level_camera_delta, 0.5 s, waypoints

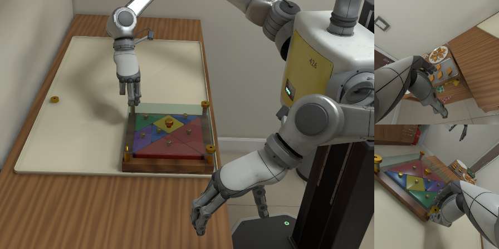R -123 716 1156, 1 100 1, 20 0 -98, 18, tips 16 32 134, 26 67 135, 7 68 134, -11 47 60. L 113 576 557, 0 100 0, 97 0 24, 104, tips 9 10 133, 25 -112 135, 6 -113 135, -11 -113 131. Base. Camera 810, 3 57 82, 100 -6 0

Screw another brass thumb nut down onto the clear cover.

R500499498498535501502t500499500i500501500m500501500r500500500 L499501499 B500500500
